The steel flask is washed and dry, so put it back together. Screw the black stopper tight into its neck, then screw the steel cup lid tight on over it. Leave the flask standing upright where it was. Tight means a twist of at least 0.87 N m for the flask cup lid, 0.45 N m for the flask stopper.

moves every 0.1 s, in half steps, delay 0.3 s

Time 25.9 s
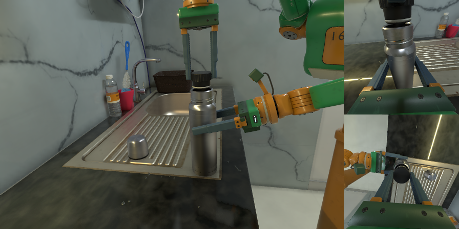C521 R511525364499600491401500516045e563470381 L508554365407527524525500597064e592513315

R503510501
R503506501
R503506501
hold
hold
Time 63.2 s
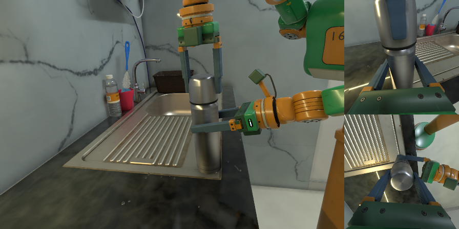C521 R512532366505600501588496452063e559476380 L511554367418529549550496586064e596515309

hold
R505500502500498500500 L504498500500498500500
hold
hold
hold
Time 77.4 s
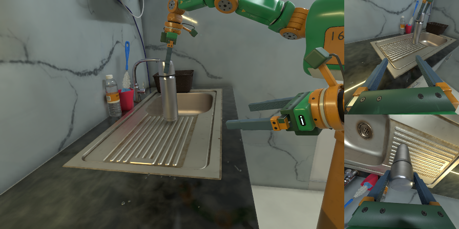C521 R488533458474597502499501400064e544475424 L532545351439532573573487567080e617517292

hold
R506500498
R506504498
R506506498
R506506498
R506506498
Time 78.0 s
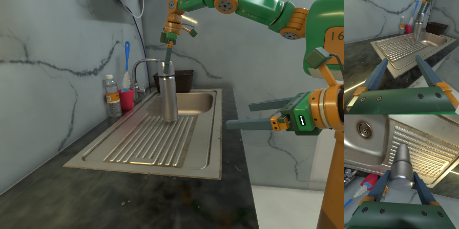C521 R488533458474597502499501400064e543475424 L532545351439532573573487567080e617517292

R506506500
R504506500
R504508499
R506508498
R504496499
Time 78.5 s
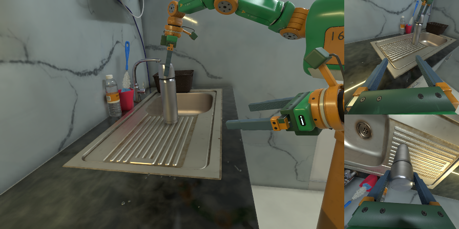C521 R488536458474597502499501400064e543476424 L532545351439532573573487567080e617517292

hold
hold
hold
hold
hold
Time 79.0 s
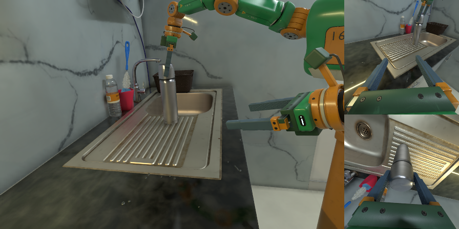C521 R488536458475597501499501400064e543476424 L532545352440532573573487567080e616517292

R506498498
hold
R506498498500500500516
hold
hold
R504500499
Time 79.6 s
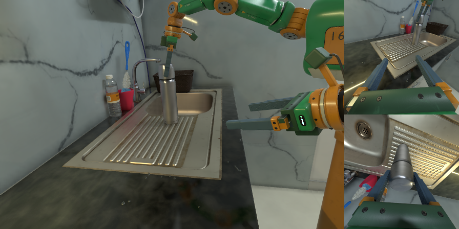C521 R488536458474597502499501400080e543476423 L532545351439532573573487567080e617517292

R506492500
R510472498
R516448498
R521426499
R530424495
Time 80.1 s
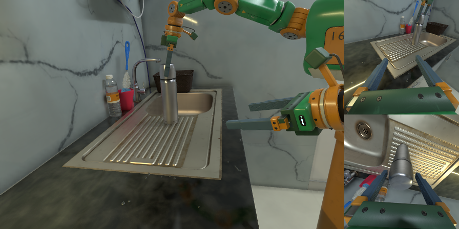C521 R489534458475597501499501400080e544475423 L532545351439532573573487567080e616517292

R546444487
R560468477
R570484471500500500500
R570494471
R556500479
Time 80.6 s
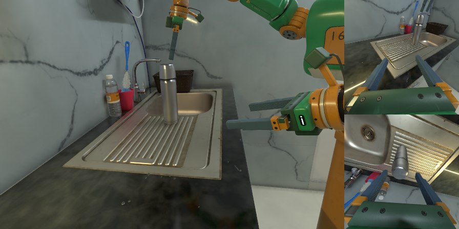C521 R498519456474597502499501400080e549465418 L532545351440532573573487567080e616517292

R536500487
R517502494499500498500
hold
hold
hold
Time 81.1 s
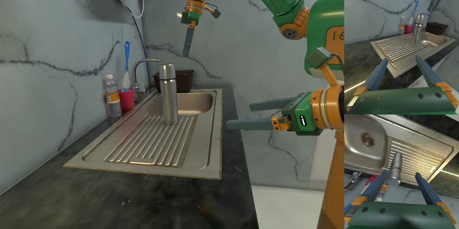C521 R509518451474597502499502400080e555460408 L532545351439532573573487567080e616517292

hold
hold
hold
hold
hold
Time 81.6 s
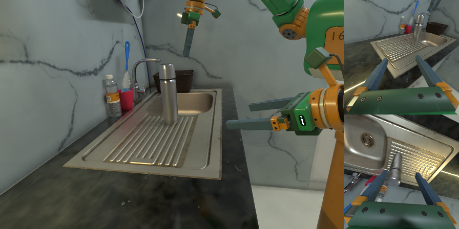C521 R509518451475597501499501400080e555460408 L532545351439532573573487567080e616517292

hold
hold
hold
hold
